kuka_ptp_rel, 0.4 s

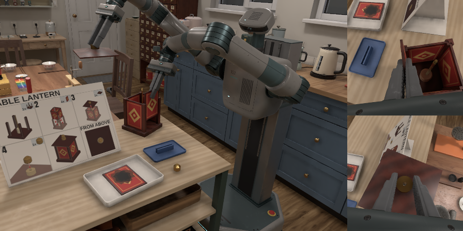R joints 135 32 -111 72 -73 75 29, 767 -246 421, 57 9 -82, 15 -99 0, 32. L joints 122 -13 -100 93 -90 94 125, 548 -160 187, 56 23 -80, 38 -93 0, 4. Torso joints 570. Base. Camera 1144 849 626, -53 -74 -42, -82 57 4

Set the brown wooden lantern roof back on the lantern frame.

R: GRIP(22.5)
L: PTP_REL {A1 -2.36, A2 -0.74, A3 -2.16, A4 1.28, A5 -2.12, A6 -1.32, A7 2.54}
L: GRIP(0.0)
